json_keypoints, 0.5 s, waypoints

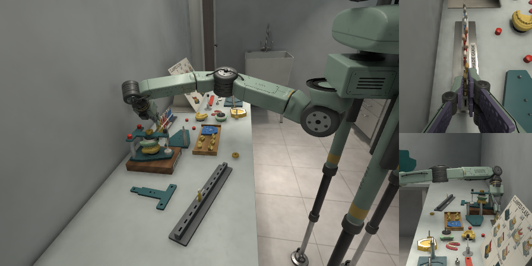R 901 -121 90, 4 -64 -76, -100 -6 0, 6. Base. Camera 427 691 503, 26 -84 -48, -96 -27 -5
{"arm": {"points": [896.1, -43.5, 181.5, 913.9, -120.0, 89.8, 888.1, -121.5, 89.7]}, "base": [0.0, 0.0, 0.000]}

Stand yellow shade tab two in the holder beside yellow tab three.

{"arm": {"points": [896.3, -44.7, 174.5, 911.0, -120.1, 81.8, 891.0, -121.4, 81.8]}, "base": [0.0, -0.1, 0.000]}
